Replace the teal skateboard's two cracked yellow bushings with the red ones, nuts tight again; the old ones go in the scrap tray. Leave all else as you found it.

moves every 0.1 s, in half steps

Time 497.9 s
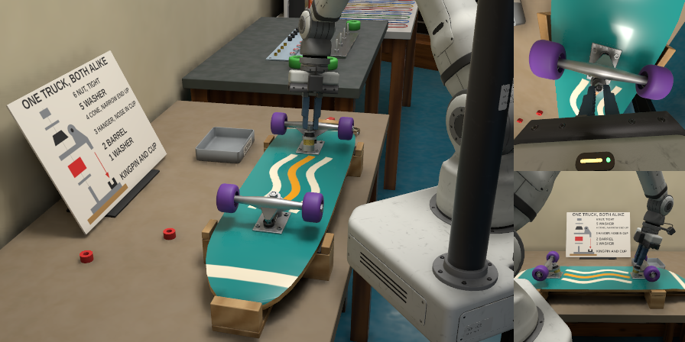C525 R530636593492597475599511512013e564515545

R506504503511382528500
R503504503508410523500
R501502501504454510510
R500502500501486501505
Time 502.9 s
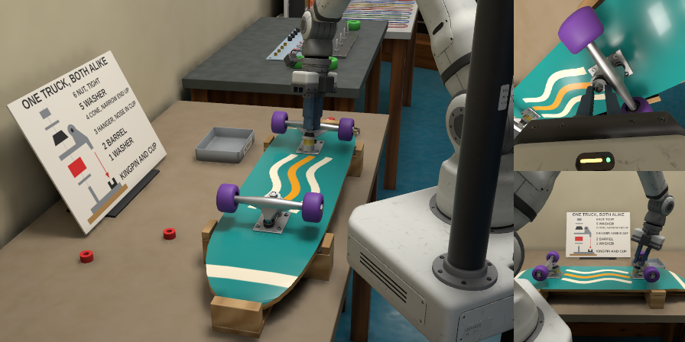C525 R531636593492597475571523567018e565515546

R500484500495566483500
R499486499493586479500
R494494497493594476500
R493498498492598474500
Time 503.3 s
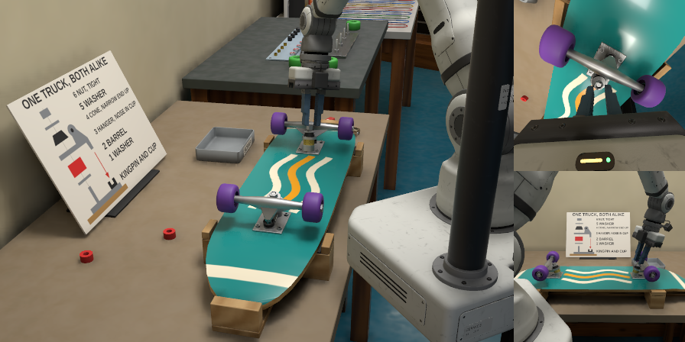C525 R531634593493597476598512518018e565514544

R494500500490600476500
R496500501490600476500
R494500503493600476500
R494500503493598476500
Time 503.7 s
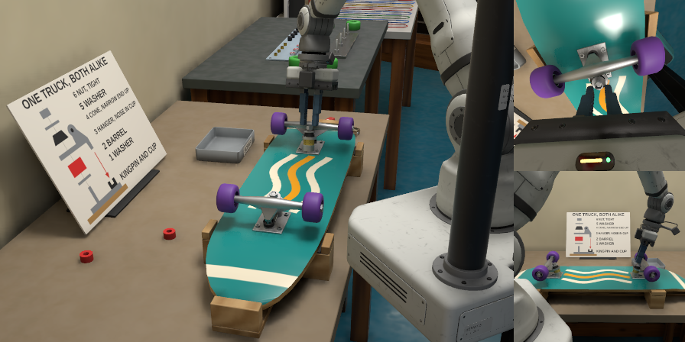C525 R530634593493597475587494450018e564515545

R494500503492598474500
R497500506490600476500
R497502506492590477500
R501510501497556486500
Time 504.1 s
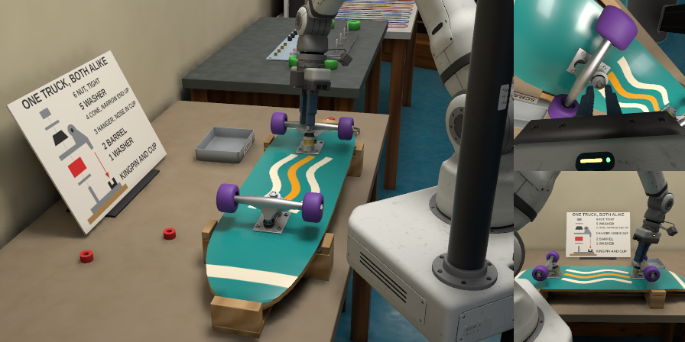C525 R529634594493596475535479409018e564516545

R503514497500522494492
R501512496
R501508499
hold
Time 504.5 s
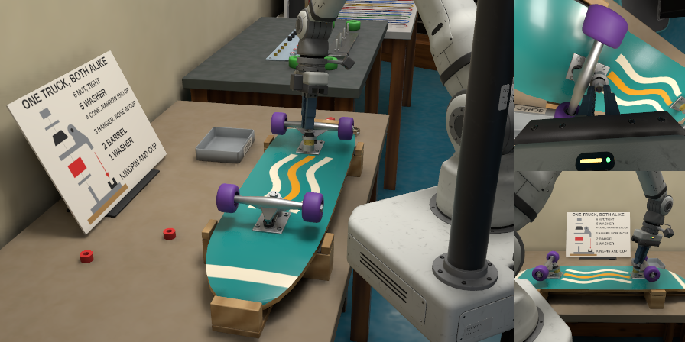C525 R529636594493597476525478406014e563516546

R500500500500500500495
hold
R500500500500490503500
R500500497504450513500
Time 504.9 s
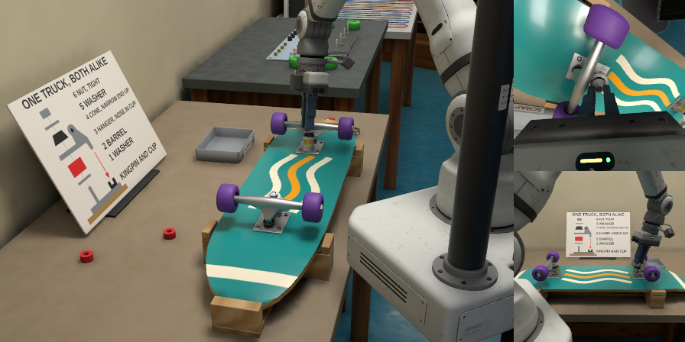C525 R529636594493597475530478407013e563516546

R501500496508410523500
R504500496510388527500
R504500496508384528500
R506500497508384528500
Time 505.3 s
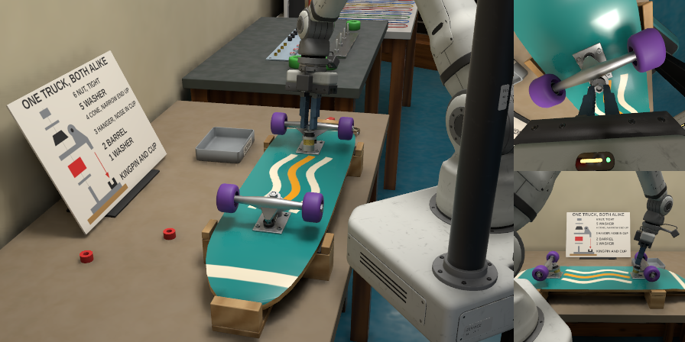C525 R530636593493597475589495455013e564516546

R506500497508384528500
R506502500511384528500
R506502500511384528500
R504502501511384528500
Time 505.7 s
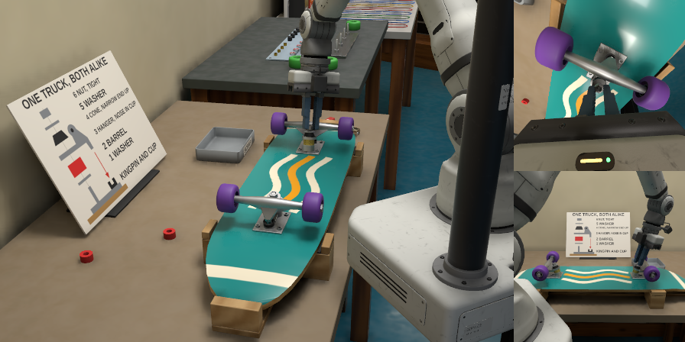C525 R531636593492597475593516533013e564515545

R504502501508394526500
R503502503505434517500
R501502501503474506510
R500500500501496499505
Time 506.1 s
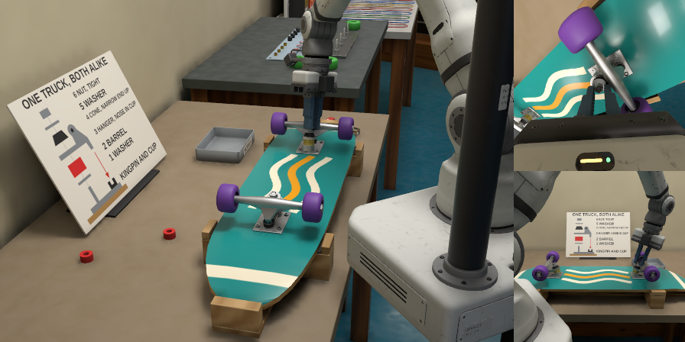C525 R531636593493597475571523567020e565515546

hold
hold
R500498500500508500500
R500490500497536491500
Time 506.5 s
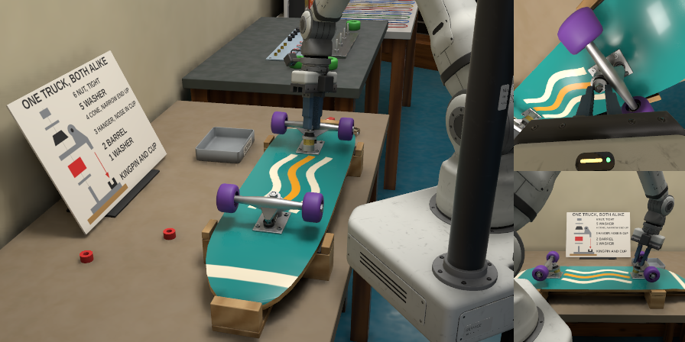C525 R531636593493597475574522564018e565515546

R501484499495566483500
R499486499493586479500
R494494497492594477500
R493500498493598476500
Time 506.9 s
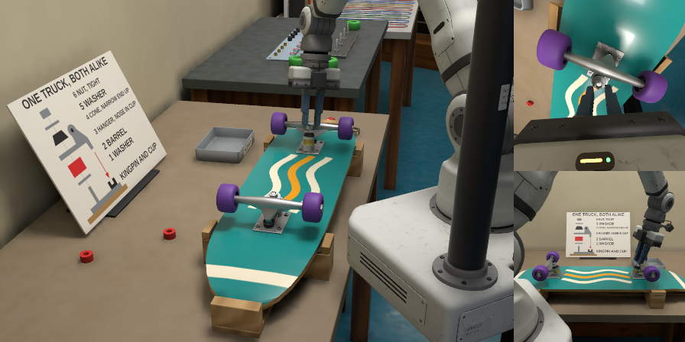C525 R531633593493597475599510509018e565514544

R493500501492600474500
R493500501492600474500
R494500503490600476500
R494500503493598476500
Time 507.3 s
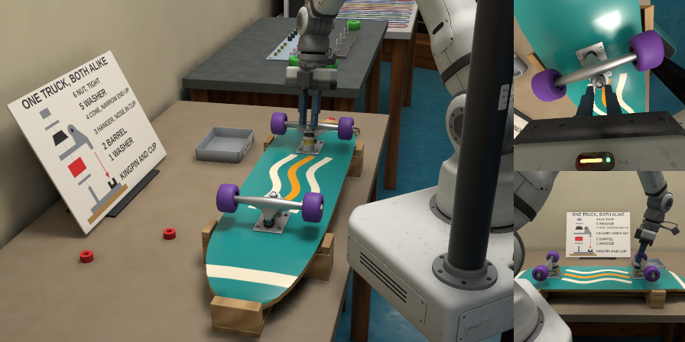C525 R529634593493597475587493450018e564515545

R496500504493598476500
R496500504493600476500
R499504504492592477500
R501510501495556486500
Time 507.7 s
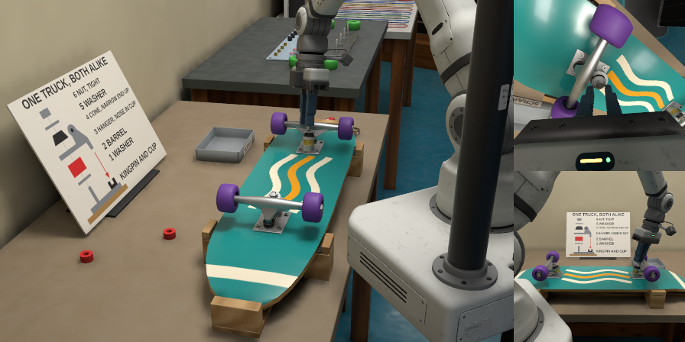C525 R528634594493597475534479408018e564515545

R503514497497522494500
R503510497
R501506499500500500492
hold
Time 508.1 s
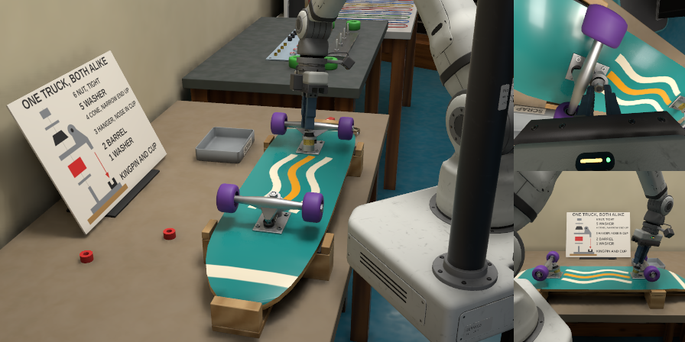C525 R529636594493597475525477406014e563516546

hold
R500500500500500500495
R500500500503490503500
R501500499504450513500
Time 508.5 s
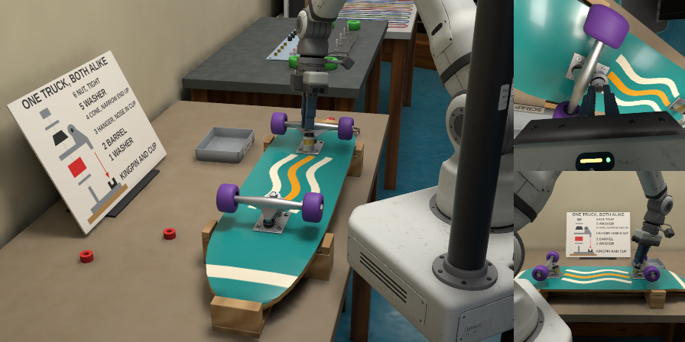C525 R529636594493597475530478407013e563516546

R501500496508410523500
R504500496510388527500
R504500496511384528500
R506500497510384530500
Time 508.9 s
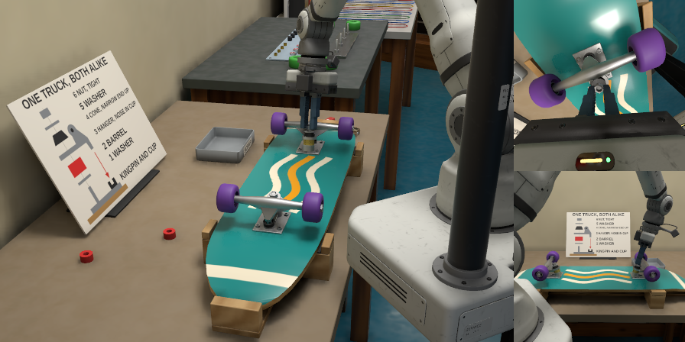C525 R529636593493597475584492446013e564516545

R506500497510384530500
R506500500510384527500
R506502500510384527500
R504502501510384530500
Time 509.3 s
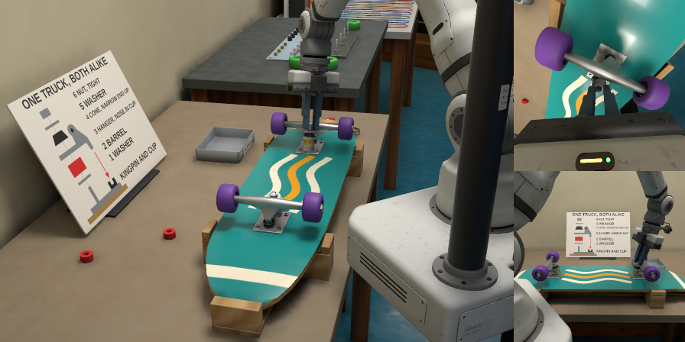C525 R531636593493597475596513524013e564515545

R506500503510396527500
R503498503507434516500
R501494501503474506500
hold
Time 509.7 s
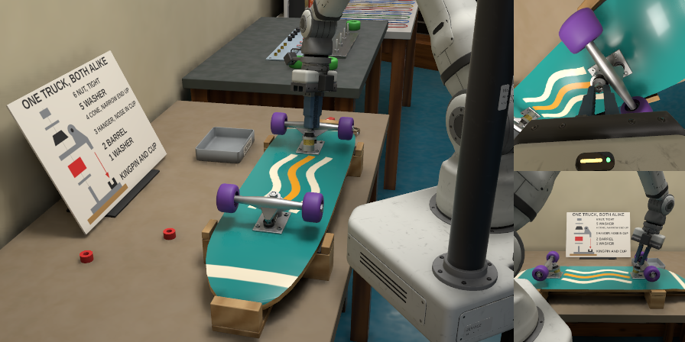C525 R531635593493597476571522567013e565515545

hold
hold
R500488503
R501478504500504500500
R497470494504524496500
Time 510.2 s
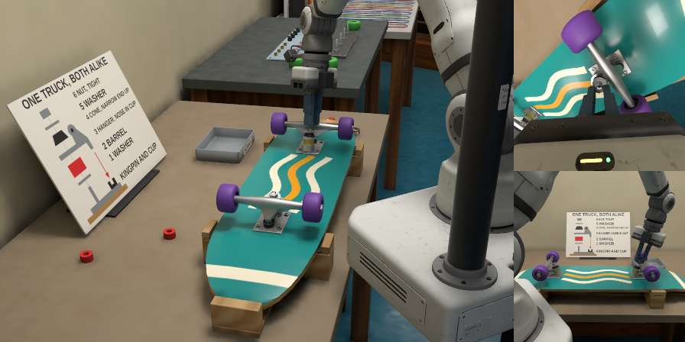C525 R531633594493597476572522566013e565514545

R493474482509546492500
R488484470510560487500
R486498466510566487500
R486514466511568489500
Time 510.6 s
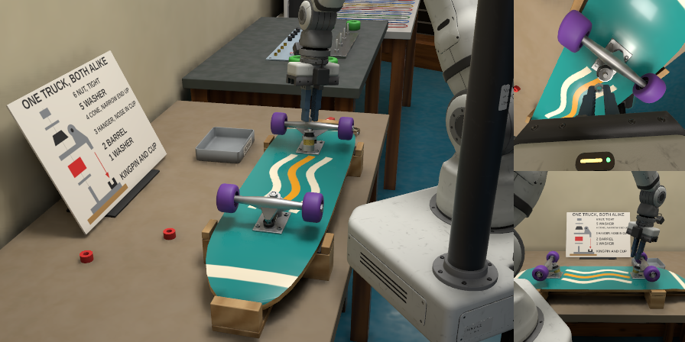C525 R529630589493599485593512536013e566509537

R488526464513570487500
R488540464513570487500
R489550466511568489500
R490562473509554492500
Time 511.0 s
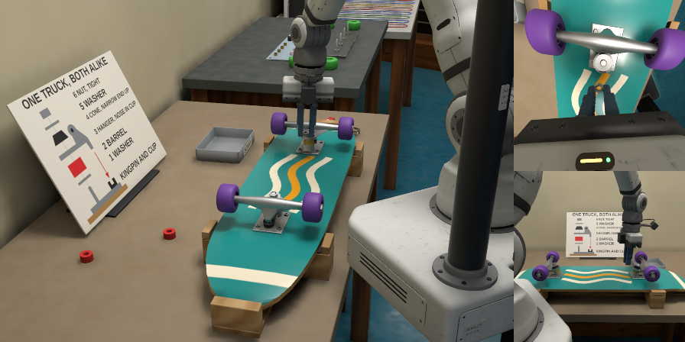C525 R527637582497600497599503489013e562508533

R493564482507536493500
R497554491504518496500
R500536497
R501520499
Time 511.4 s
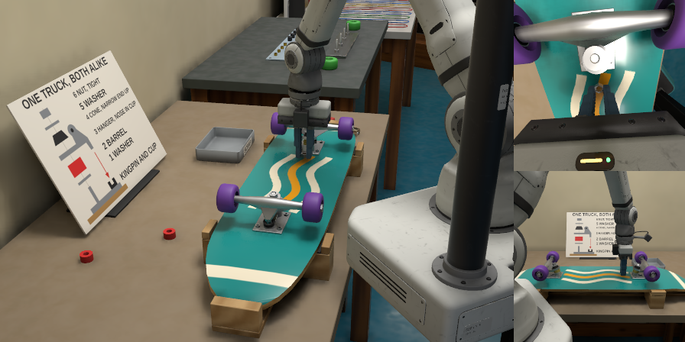C525 R526648579500600500596500473013e557512536

R500510500
hold
hold
hold
R500500500500500500510
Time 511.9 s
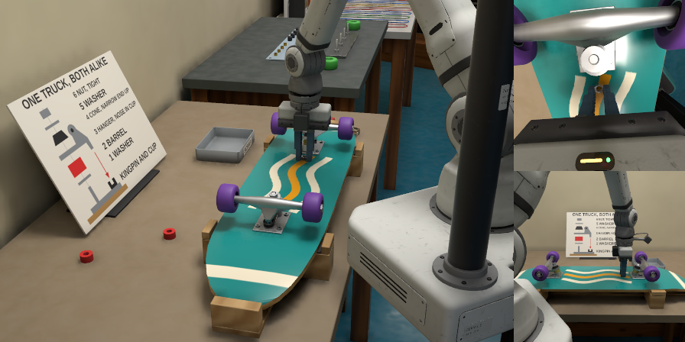C525 R526649579500600500596500473013e556513537

R500500500500500500507
hold
hold
R500488500
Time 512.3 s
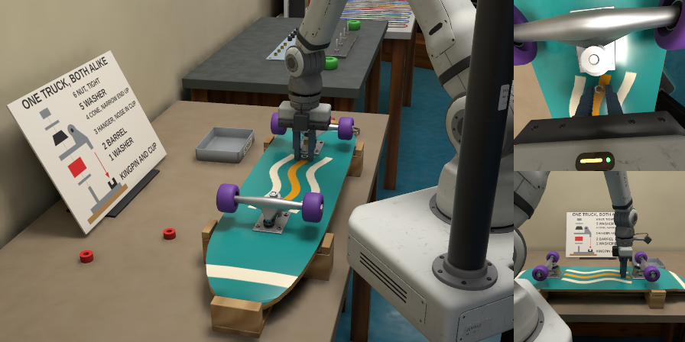C525 R526649579500600500596500473020e556513537

R500466500
R504440510494500503511
R511420528484500504500
R516428554473500507500
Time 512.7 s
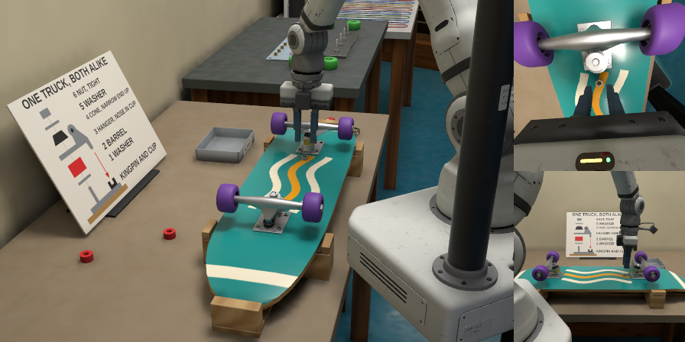C525 R527639582499600496596500473024e561509534

R520454575463500511500
R517492567466500511500
R509522535480500505500
R503532503
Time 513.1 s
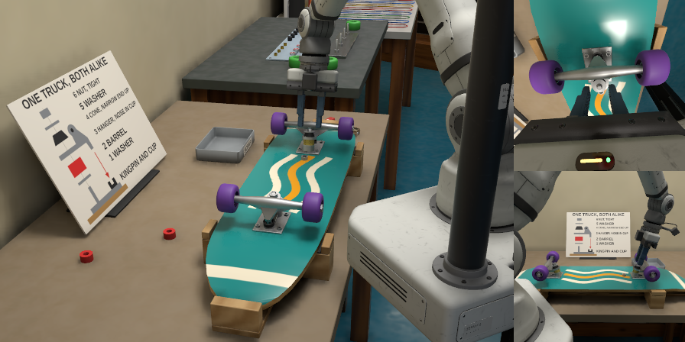C525 R530635594493597476596500472031e564515545

R499522493
R500510497500500500489
hold
hold
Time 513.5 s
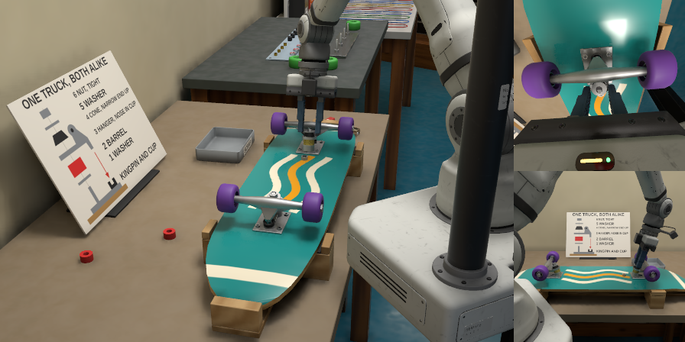C525 R530638593493597475596500473025e563516546

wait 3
R500500500500500500494
hold
hold
R501480504
R501462504503500500500
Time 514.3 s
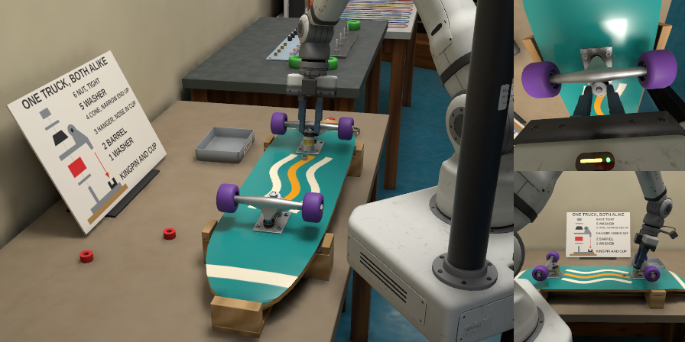C525 R530637593493597475596500473024e564516546

R493458476511500497500
R482474436521500493500
R474512411528500492500
R473546406530500490500
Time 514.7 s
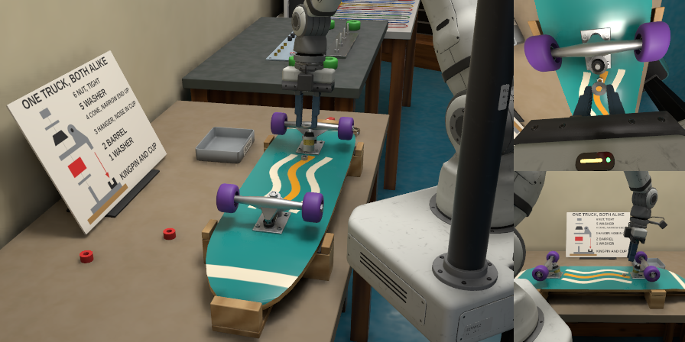C525 R528632586496599485596500473024e563508534

R480572428521500493500
R486578455514500497500
R495564480507500499500
R499540493
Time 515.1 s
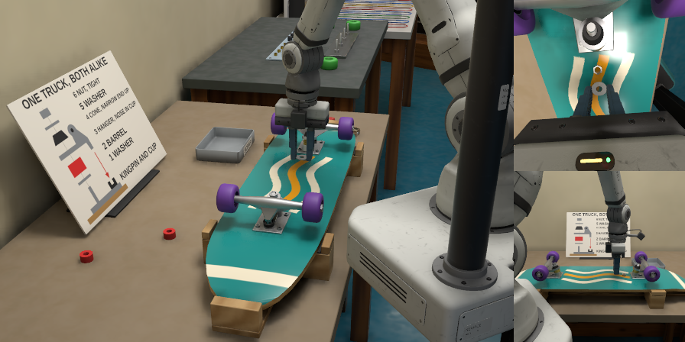C525 R524647573500600500596500473024e556510532

R499520499
R500510500
hold
R501502501
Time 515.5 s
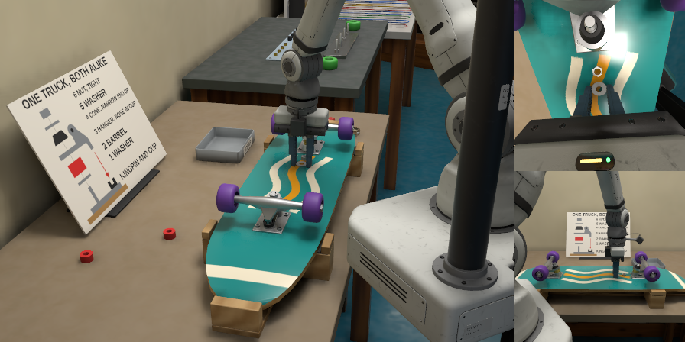C525 R524650572500600500596500473024e555511534

hold
hold
R500502500500500500510
R500502500500500500507
hold
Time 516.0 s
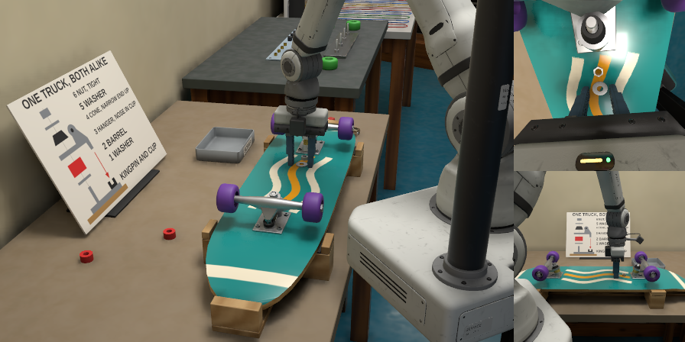C525 R524650572500600500596500473032e555511534

hold
R500490500
R501468499
R504442513496500501500
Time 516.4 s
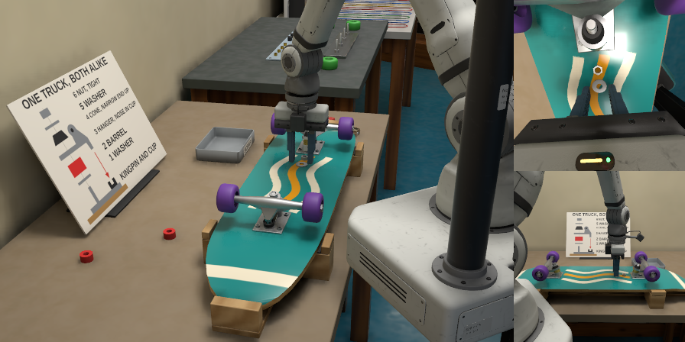C525 R524647572500600500596500473031e556510532

R512424536487500504500
R519428568479500507500
R526444592472500508500
R526476589472500508500
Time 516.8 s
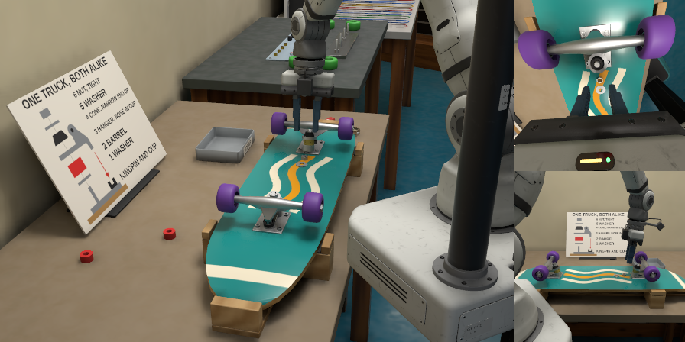C525 R527633584496599487596500472031e563509535

R519510568476500507500
R511532537484500504500
R504540510
R499532496
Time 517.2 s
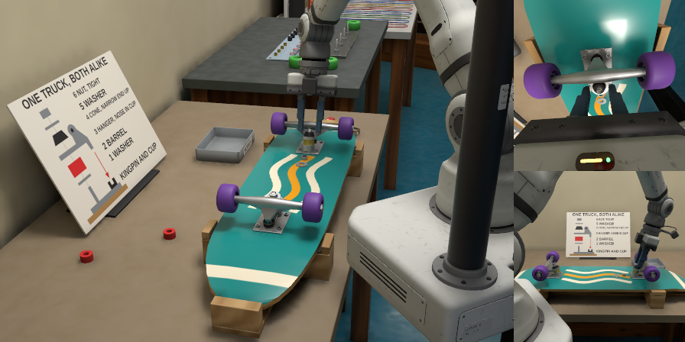C525 R530638593493597475596500472031e564516547

R499518493
R500508497500500500486
R500502500
R500500500
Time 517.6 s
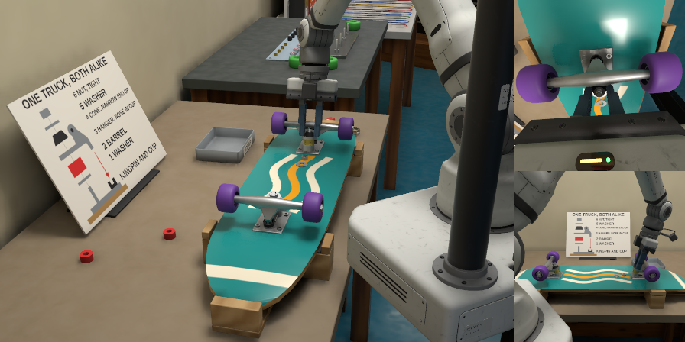C525 R530640593493597475596500472023e563517548

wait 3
R500500500500500500492
hold
hold
R501486504
R501470507
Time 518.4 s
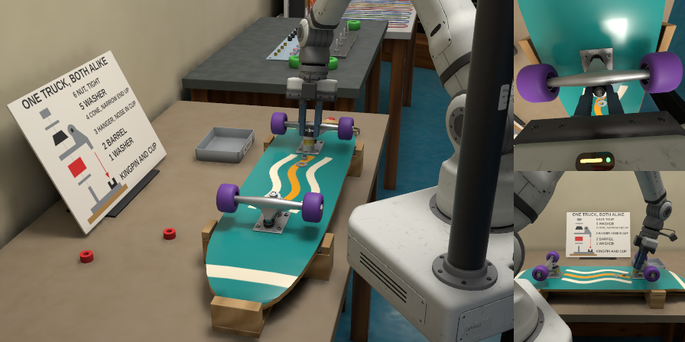C525 R530640593493597475596500472022e563517547

R503460509
R503462503503500500500
R493468476509500497500
R482474442516500496500
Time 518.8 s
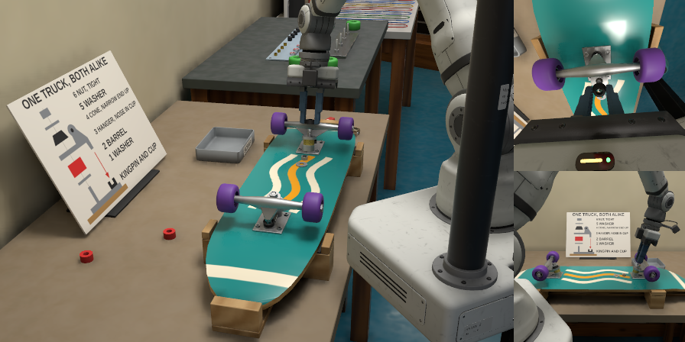C525 R530632593493597477596500472022e565513543

R476492412521500493500
R473514401524500493500
R472540402521500493500
R473556412520500495500
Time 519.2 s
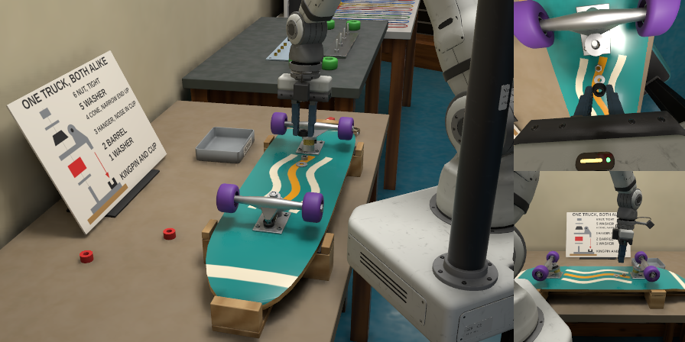C525 R524634574498600493596500472022e562505528

R482566436513500496500
R489566463509500497500
R497552486
R499536496
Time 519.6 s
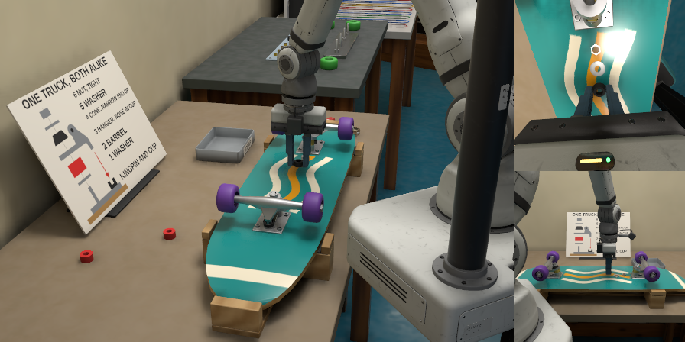C525 R522647565501600500596499472022e555508528

R500518500
R500510500
hold
hold
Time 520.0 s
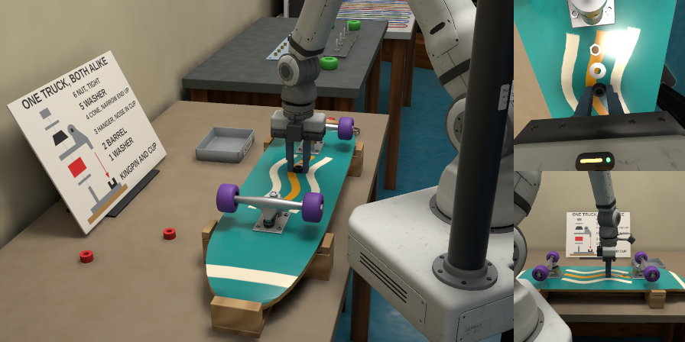C525 R522649565500600500596500472022e553510530

R500500500500500500510
R500500500500500500509
hold
hold
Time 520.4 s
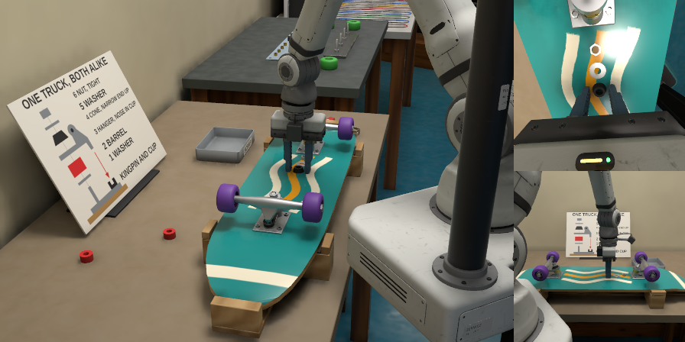C525 R522649565500600500596500472031e553510530

R500496500
R501476499
R503452503500496503497
R507438521497476506500
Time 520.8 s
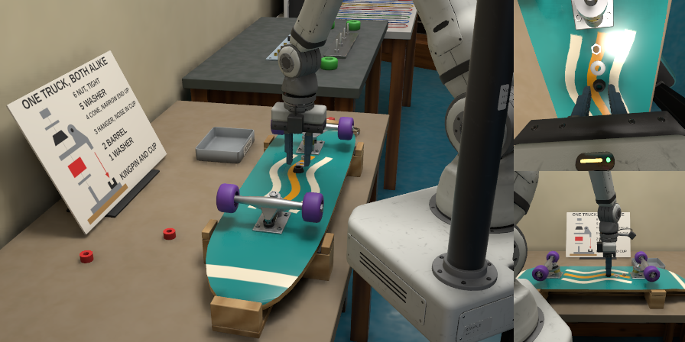C525 R522643565499600500597501475028e556507527

R511440543494452508500
R513450560494434511500
R518458564494426514500
R519464565493422515500
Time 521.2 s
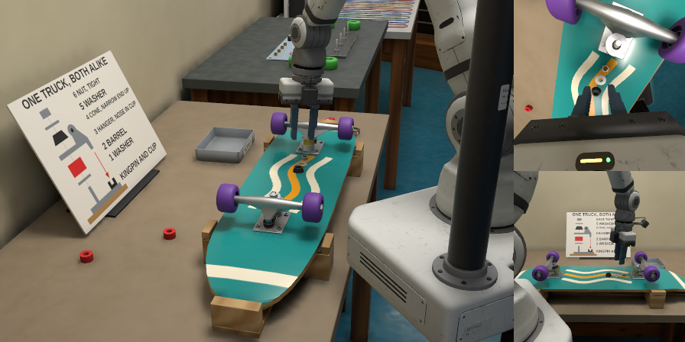C525 R525633577492599493598509520028e563505528

R517470567491420514500
R517480567491420514500
R517488567493420515500
R522494565493420515500
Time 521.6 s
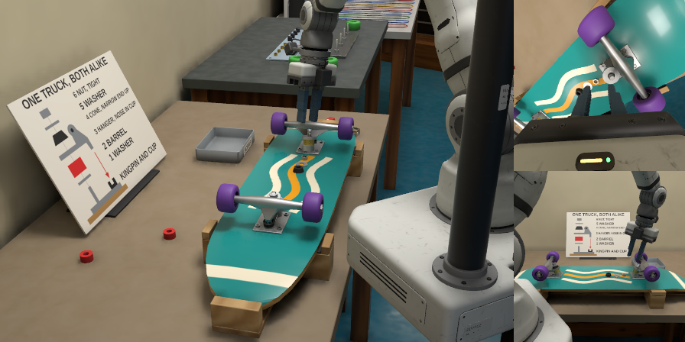C525 R528630589488598483576520562028e566509538

R520500564493422515500
R519510560493426513500
R516518551494434511500
R510516530497458508500
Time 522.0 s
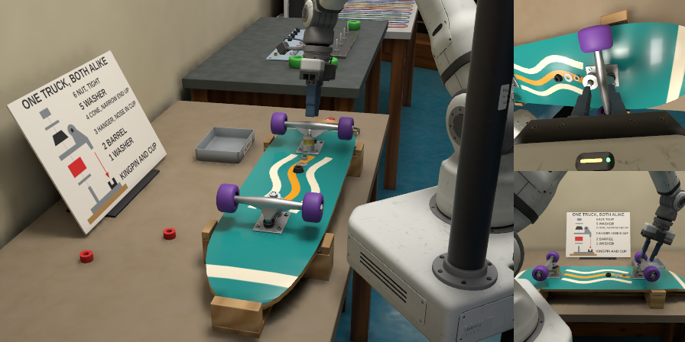C525 R532631601491595471533530589028e566518549

hold
R501500499
hold
hold
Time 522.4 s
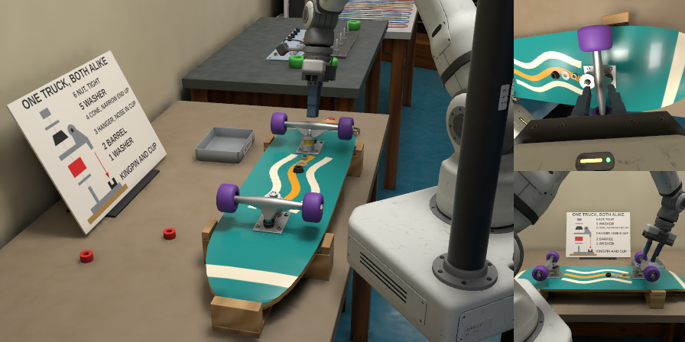C525 R532632602491595470526531591028e566519551

R500518494501500499500
R500534489503500500500
R497532489
R499516496
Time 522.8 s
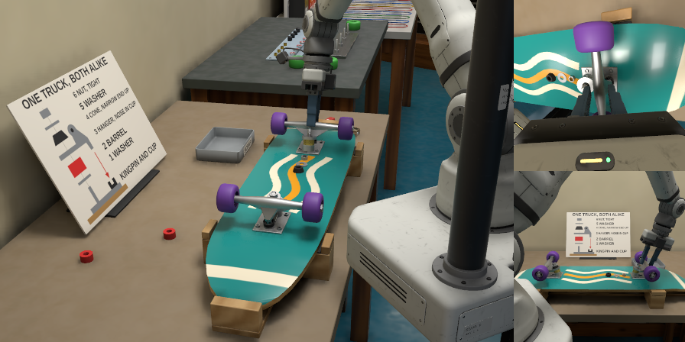C525 R532637601491595471526530592028e565520552

hold
hold
hold
R500498500500500500472
hold
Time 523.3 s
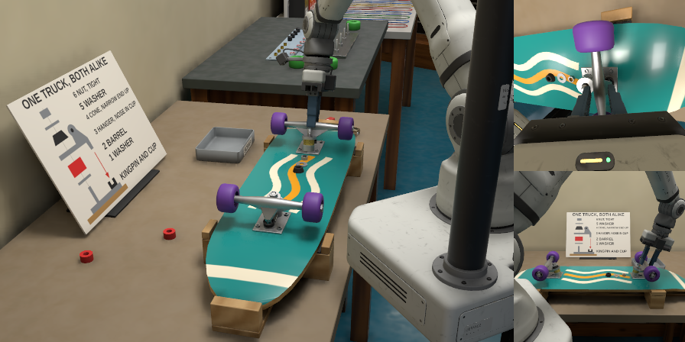C525 R532638601491595472526530592028e565520552

hold
hold
hold
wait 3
R501486504
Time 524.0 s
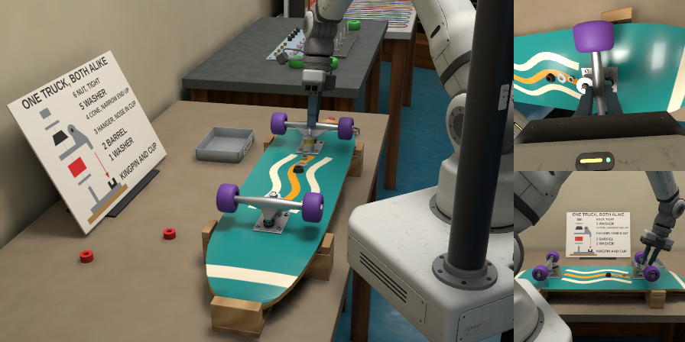C525 R532637601491595471526530592020e565520552

R503468509
R504450513
R504444507501500499500
R495442480507500499500
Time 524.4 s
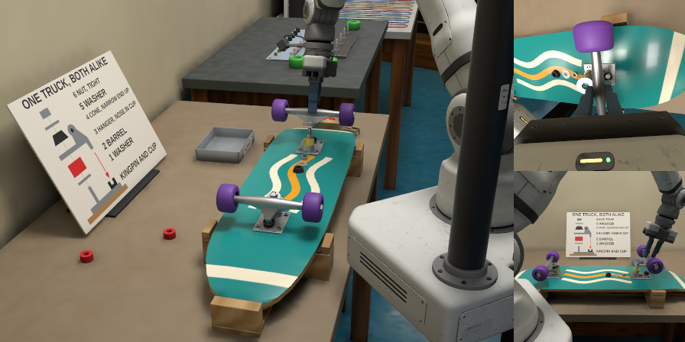C525 R533628602492596472526529592020e567518549

R484448446513500496500
R474464408520500495500
R469484388523500492500
R466504379523500492500
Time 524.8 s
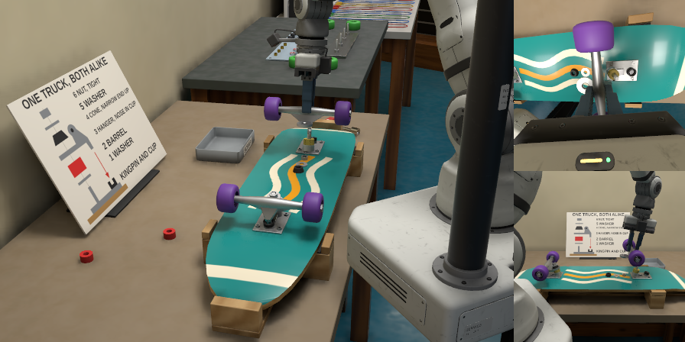C525 R528623587495599484527516595020e567506533

R466514382523500492500
R468530386523500492500
R469542391524500493500
R469554399521500493500
